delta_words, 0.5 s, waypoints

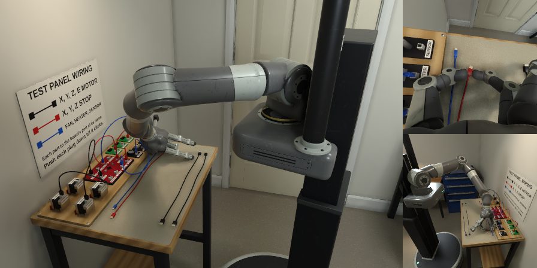R -162 686 1194, 25 75 61, 96 -11 -26, 8, tips 0 -17 157, 30 125 157, 0 15 160, -30 125 156. Base. Camera 694, 0 45 89, 100 1 0

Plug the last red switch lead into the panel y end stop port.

R left 1 down 1 near 1 close 8t500502500i500500500m500494499r500499500 B500500500
